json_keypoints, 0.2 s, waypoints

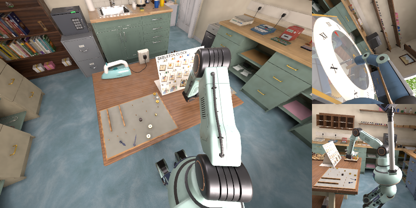R 347 -463 143, -9 -99 6, -84 11 53, 70, tips 0 -58 146, -10 -8 129, -52 25 146. Base. Head -24 55. Camera 41 180 679, 52 -23 -82, -41 -91 0
{"arm": {"points": [357.3, -344.0, 135.9, 384.8, -468.1, 119.5, 309.2, -458.6, 167.1], "thumb": [0.0, -57.9, 146.0], "index": [-10.3, -7.7, 129.5], "middle": [-52.2, 25.3, 145.9]}, "base": [0.0, 0.0, 0.000], "head": [-0.420, 0.960]}

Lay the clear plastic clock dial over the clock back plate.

{"arm": {"points": [357.4, -344.1, 133.4, 385.8, -468.3, 116.5, 308.4, -458.5, 165.2], "thumb": [0.0, -54.1, 146.7], "index": [-20.9, -13.1, 116.8], "middle": [-45.8, 27.4, 146.4]}, "base": [0.0, 0.1, 0.000], "head": [-0.418, 0.958]}
